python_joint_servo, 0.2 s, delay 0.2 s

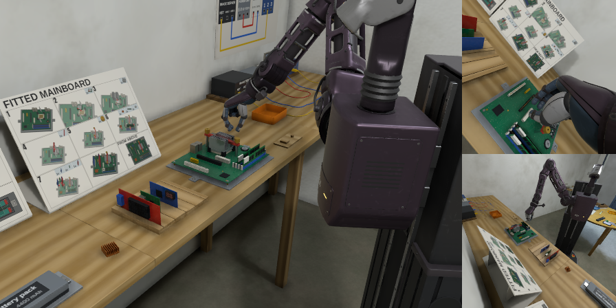R joints 8 143 -55 135 10 -10 124, 299 -425 156, 0 -1 -100, 94 -34 0, 9, tips 13 29 104, 20 50 105, 5 50 105, -8 34 55, -18 33 50. Torso joints 602. Base. Camera 317 779 651, -1 -90 -43, -100 -1 5
arm.servo_j([0.138, 2.503, -0.951, 2.355, 0.178, -0.178, 2.159])
arm.gripper.move(0.009)
arm.move_thumb(0.013, 0.029, 0.104)
arm.move_index(0.020, 0.050, 0.105)
arm.move_middle(0.005, 0.050, 0.105)
arm.move_ring(-0.008, 0.034, 0.055)
arm.move_little(-0.018, 0.033, 0.050)
torso.move(0.602)
base.move(0.000, 0.000, 0.000)

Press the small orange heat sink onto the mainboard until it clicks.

arm.servo_j([0.247, 2.377, -0.981, 2.347, 0.195, -0.278, 2.095])
arm.move_little(-0.018, 0.033, 0.049)
